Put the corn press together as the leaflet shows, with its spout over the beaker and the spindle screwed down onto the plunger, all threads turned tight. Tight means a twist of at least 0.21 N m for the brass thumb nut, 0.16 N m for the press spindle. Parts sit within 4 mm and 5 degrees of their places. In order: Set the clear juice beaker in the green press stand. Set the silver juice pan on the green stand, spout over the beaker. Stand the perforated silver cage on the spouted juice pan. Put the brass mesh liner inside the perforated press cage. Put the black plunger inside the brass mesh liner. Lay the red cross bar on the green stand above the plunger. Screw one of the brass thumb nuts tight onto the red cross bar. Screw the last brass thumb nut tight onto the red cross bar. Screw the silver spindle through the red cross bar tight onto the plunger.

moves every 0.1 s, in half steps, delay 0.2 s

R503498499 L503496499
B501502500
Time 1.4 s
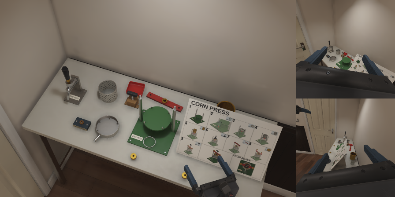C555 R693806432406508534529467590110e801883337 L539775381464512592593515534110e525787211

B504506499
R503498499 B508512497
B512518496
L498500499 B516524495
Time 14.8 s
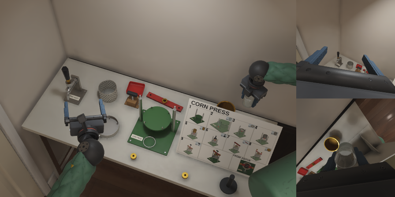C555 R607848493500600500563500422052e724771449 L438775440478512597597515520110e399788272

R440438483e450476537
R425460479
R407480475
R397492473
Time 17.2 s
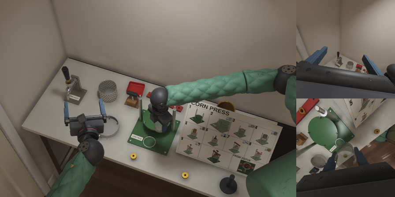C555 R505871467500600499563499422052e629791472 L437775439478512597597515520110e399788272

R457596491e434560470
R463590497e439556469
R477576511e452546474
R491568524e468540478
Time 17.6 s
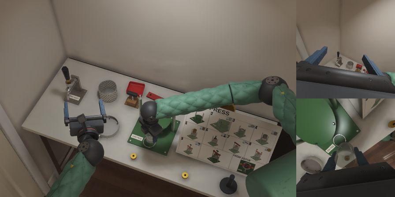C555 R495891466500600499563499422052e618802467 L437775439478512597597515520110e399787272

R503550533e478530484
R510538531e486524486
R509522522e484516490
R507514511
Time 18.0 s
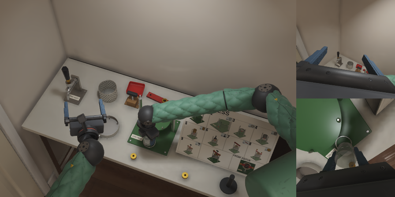C555 R495904473500600499563500422052e615807464 L438775440478512597597515520110e399787273

R502506501
hold
hold
hold
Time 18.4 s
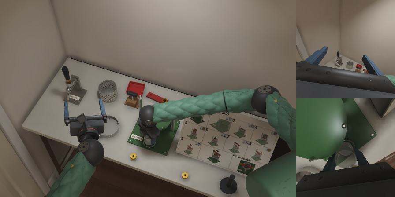C555 R495906473500600500563500422052e615809464 L437775439478512597597515520110e399787272

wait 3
R503494499
hold
hold
R503498497
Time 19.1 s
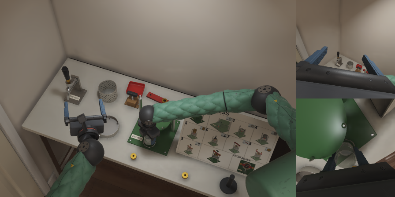C555 R495905473500600500563500422052e615808464 L438775439478512597597515520110e399787272

hold
hold
R503498499
R503500497
R503504497
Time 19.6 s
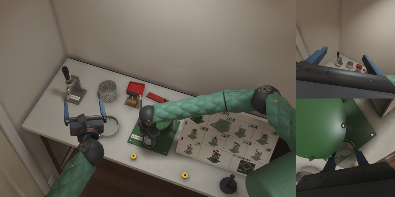C555 R495905473500600500563500422052e615809464 L438775439478512597597515520110e399787272

R503506497
R503506497
R503506497
R503506497
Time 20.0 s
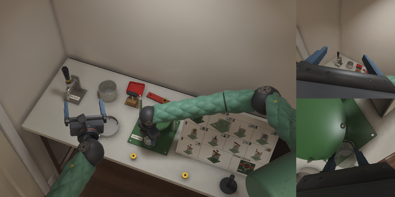C555 R495907473500600500563500422052e615810463 L438775439478512597597515520110e399787272

R503504499
R503502499
hold
hold
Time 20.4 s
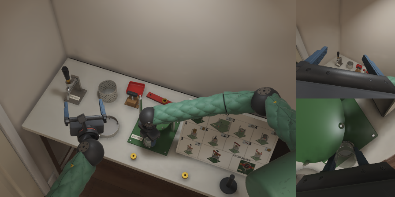C555 R495909473500600500563500422052e615810463 L438775439478512597597515520110e399787272

R503496499
hold
hold
hold
R503496499500500500516
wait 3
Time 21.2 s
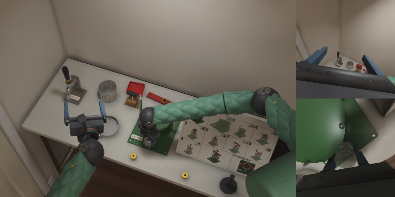C555 R495909473500600499563500422052e615810463 L438775439478512597597515520110e399787272

hold
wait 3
R503490497 L504504499500500489497
R503482497 L503512503501500475491
R504466499 L504526508503498456500
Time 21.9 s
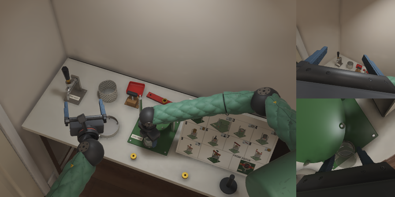C555 R495909473500600499563500422068e615810463 L438775439478512597597515520110e399787273

R506450500502498501500 L506538513503498439484
R512432502506492502500 L507550517503498420500
R520420503509486503500e520454522 L508558518502498407495
R533412508513478505500e535442527 L508560518501496403500
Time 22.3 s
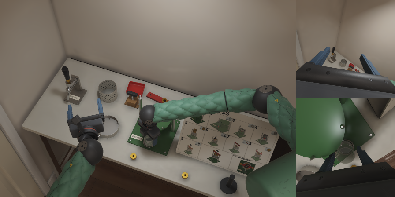C555 R496901473500600501564501423068e618806466 L438782442483518597596480521094e400793274

R543406509517470506500e547436528 L510560519501494404494
R549404511519464507500 L508560520496492405500e523576523
R553400513521462506500 L510560520492490404495
R553404513523462506500 L508560520490488405500
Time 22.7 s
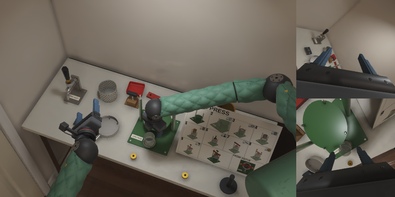C555 R503883475495599511576511436068e630791472 L439795447494525597560423524083e405808276

R553400513523462508500 L508562520488486404494
R553400513523462508500e570430513 L508562520484486403500e533576533
R553400513523462506500 L508560520482484404495
R553406511523462506500 L508560520478482407500
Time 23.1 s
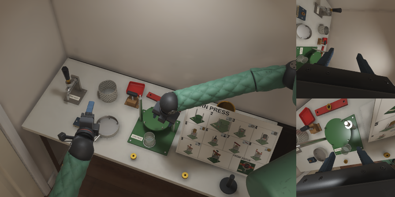C555 R513863478485596524589524461068e646777476 L440809451506533594495406533072e412824281

R559414513523462506500 L508562520476478408494
R567432514524464504500 L508560518473478411500
R580446519527464501500 L508562518469478410495e546572549
R591468518530466500500 L508558518467476414500
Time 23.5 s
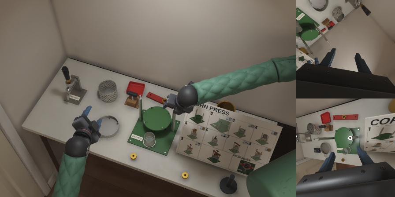C555 R524845481473590534594532492068e665764475 L441822456518540590434437541061e421840287

R601482520532468499500e605476474 L508560520466474413494
R605492521533468497500 L506560519460472415500
R607494522533468497500 L506560519458470417495
R606496519533470497500 L507560517455470420500
